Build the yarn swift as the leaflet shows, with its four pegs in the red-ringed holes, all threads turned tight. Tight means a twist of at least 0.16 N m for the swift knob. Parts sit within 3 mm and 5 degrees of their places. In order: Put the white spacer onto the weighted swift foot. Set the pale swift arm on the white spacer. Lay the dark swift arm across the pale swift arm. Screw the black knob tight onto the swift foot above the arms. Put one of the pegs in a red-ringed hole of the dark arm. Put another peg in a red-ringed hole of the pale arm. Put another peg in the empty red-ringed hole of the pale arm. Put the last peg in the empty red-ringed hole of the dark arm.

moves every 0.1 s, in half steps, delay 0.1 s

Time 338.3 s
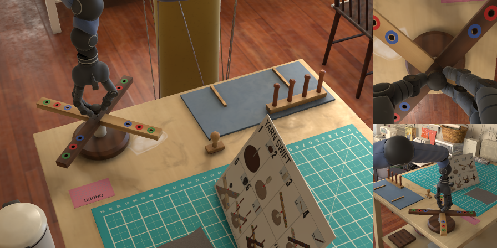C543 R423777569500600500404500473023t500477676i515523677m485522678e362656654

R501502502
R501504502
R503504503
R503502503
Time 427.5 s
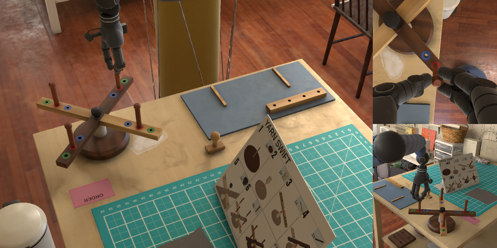C543 R436762602499600504460496592009t500484675i515514677m485517677e354649664

hold
hold
hold
R503498503500502500500t500508497i500494498m500492497
Rt500499500i500499500m500499500
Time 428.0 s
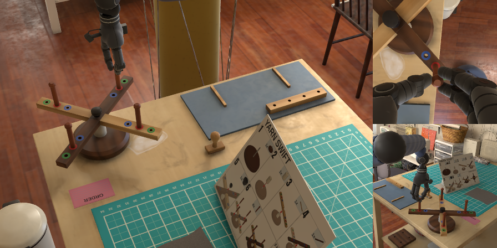C543 R437762603499600504460496592009t500484675i515514677m485517677e354649663

Rt500499500i500501500m500501500
Rt500498500i500503500m500503500
Rt500497500i500504500m500504500
Rt500493500i500509500m500507500
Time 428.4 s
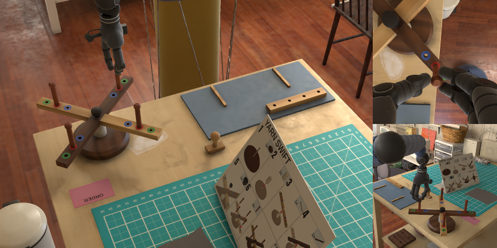C543 R437762603499600504461496592014t500481675i515516677m485519678e354649663

Rt500492500i500509500m500507500
R503496503t500494501m500504501
R503488503i500503501
R501478502t500495501i500505501m500504501e501490504
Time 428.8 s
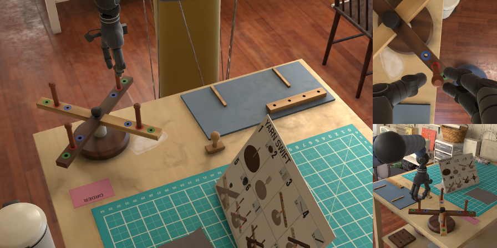C543 R437762603499600504461496592029t500474676i515525677m485525678e354649663

R500460503t500487501i500513501m500512500e502482509
R500444503t500480500i500520500m500520500e501476514
R492430499497500500500t500475500i500526500m500525500e503456526
R482420494t500480500i500520500m500520500e501446536
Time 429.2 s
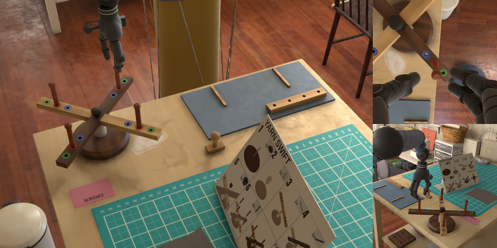C543 R436753602499600503461497592058t500459677i515539678m485539679e354645666

R471424490497500500500t500488500e492462535
R463440486497500500500e486484527
R466454487e487492521
R471464487498502501500e490494516
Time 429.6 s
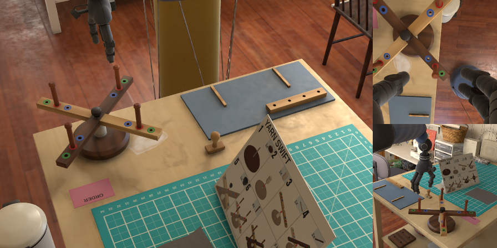C543 R428738599500600501461499592089t500443677i515555679m485555679e352636675

R482474494498500501500e496490511
R490482498498500501500e502484509
R498490501
hold
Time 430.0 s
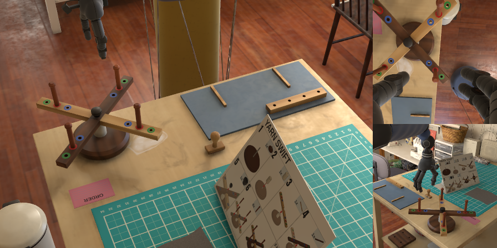C543 R425735598500600500461500592089t500443677i515555679m485555679e352633677

hold
hold
hold
hold
hold
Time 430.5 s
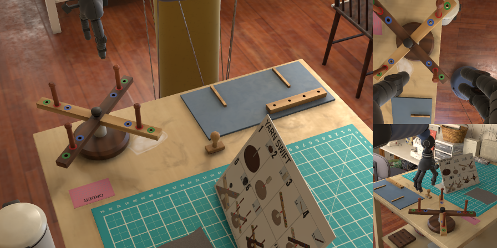C543 R425735598500600500461500592089t500443677i515555679m485555679e352633677

hold
hold
hold
hold
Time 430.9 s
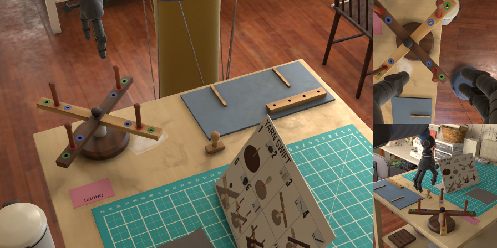C543 R425735598500600500461500592089t500443677i515555679m485555679e352633677

hold
hold
hold
hold
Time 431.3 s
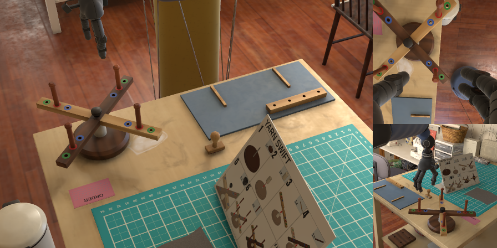C543 R425735598500600500461500592089t500443677i515555679m485555679e352633677

done
